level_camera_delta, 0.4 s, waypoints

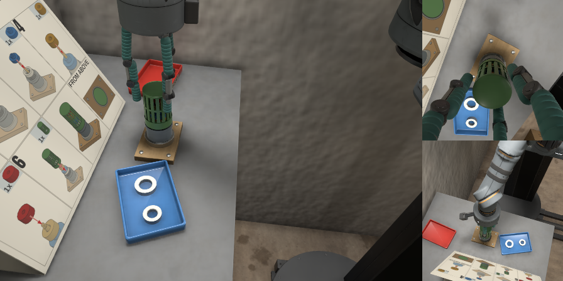R -78 356 480, 0 100 0, 43 0 90, 61. Base. Camera 485, 5 70 71, 100 -7 0

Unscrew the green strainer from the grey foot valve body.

R500500500500499500479 B500500500
